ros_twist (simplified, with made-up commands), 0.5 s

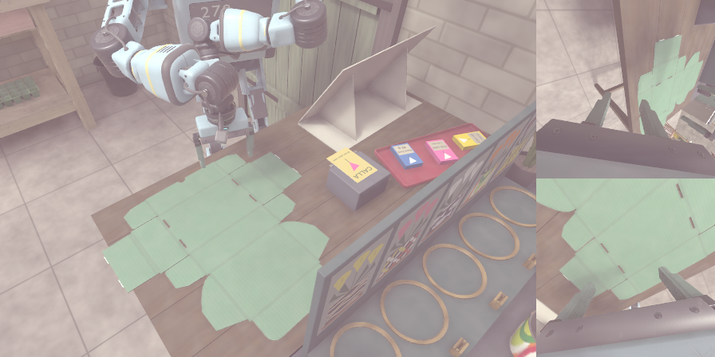R 597 -136 131, 0 1 -100, 4 -100 -1, 110. L 331 -108 108, 56 1 -83, 83 -1 56, 50. Base. Camera 1247 -220 736, -66 19 -73, 28 96 0

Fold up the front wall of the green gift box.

right_twist: {linear: {x: 0.000, y: 0.000, z: 0.000}, angular: {x: 0.00, y: 0.00, z: 0.00}}
right_gripper: {position: 0.110}
left_twist: {linear: {x: -0.004, y: -0.004, z: -0.005}, angular: {x: -0.02, y: -0.01, z: 0.02}}
left_gripper: {position: 0.050}
cmd_vel: {linear: {x: 0.000, y: 0.000}, angular: {z: 0.000}}
